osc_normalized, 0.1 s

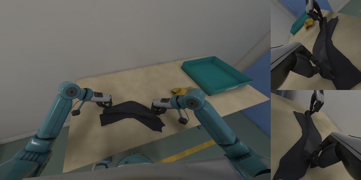R 365 -142 862, -9 11 -99, 64 76 2, 0, tips 13 42 122, 17 52 123, 6 45 63. L 427 134 866, 1 -3 -100, -30 95 -3, 0, tips 14 -40 124, 17 -54 125, 7 -45 63. Base. Head -5 51. Camera 149 -7 1345, 63 -5 -77, -8 -100 0

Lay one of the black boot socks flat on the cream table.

[-0.055, 0.013, -0.062, 0.000, 0.000, 0.000, 1.00, 0.000, 0.000, 0.000, 0.000, 0.000, 0.000, 0.000, 0.000, 0.000, -0.068, 0.013, -0.075, 0.000, 0.000, 0.000, 1.00, -0.007, 0.044, 0.025, -0.007, -0.044, 0.025, 0.000, 0.000, 0.000, 0.000, 0.000, 0.000, 0.000, 0.000]
